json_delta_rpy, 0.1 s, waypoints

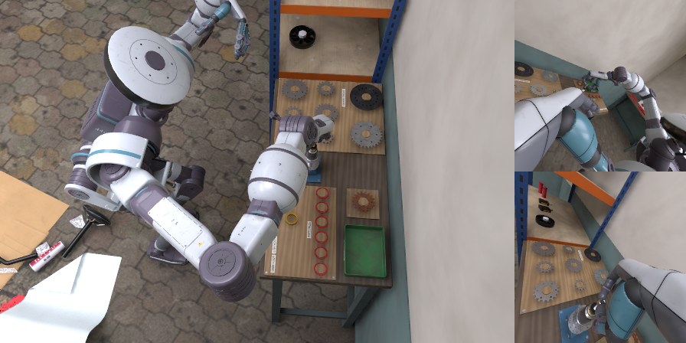R 643 31 979, 0 1 -100, 66 75 0, 2, tips 24 41 133, 28 71 135, 9 56 78. L 296 269 1151, -40 -86 -32, -92 35 20, 119, tips 21 14 152, 30 -130 154, 6 -130 154. Base. Camera 604 -826 2341, -9 47 -88, 99 14 -2

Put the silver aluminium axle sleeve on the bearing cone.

{"right": {"position": {"x": -0.3, "y": -0.3, "z": -17.6}, "rotation": {"roll": 0.3, "pitch": -0.1, "yaw": 0.0}, "grip": 0.00, "thumb": {"thumb_x": 0.7, "thumb_y": 6.9, "thumb_z": -3.1}, "index": {"index_x": 0.3, "index_y": -6.6, "index_z": -3.1}, "middle": {"middle_x": 0.0, "middle_y": -1.0, "middle_z": 0.8}}, "left": {"position": {"x": 0.4, "y": 0.2, "z": 0.3}, "thumb": {"thumb_x": 0.0, "thumb_y": -0.1, "thumb_z": 0.0}, "index": {"index_x": 0.0, "index_y": 0.1, "index_z": 0.0}, "middle": {"middle_x": 0.0, "middle_y": 0.1, "middle_z": 0.0}}, "base": {"forward": 0.0, "left": 0.1, "turn_left": 0.0}}
